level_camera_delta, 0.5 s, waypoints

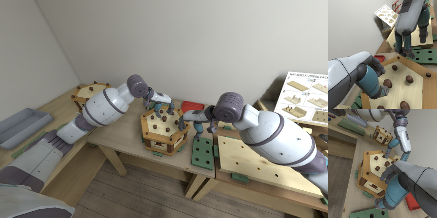R 134 472 352, 2 100 -2, -70 3 72, 64, tips 21 16 153, 34 100 154, 9 100 155. L 2 465 484, 5 100 3, -88 6 -47, 44, tips 21 -26 153, 34 -91 155, 9 -90 154. Base. Head 12 41. Camera 682, 0 66 75, 100 0 0

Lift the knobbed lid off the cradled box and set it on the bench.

R500503500500500500499t500500500i500500500m500501499 L500509498500498500501t500500500i500500500m500500500 B500500500
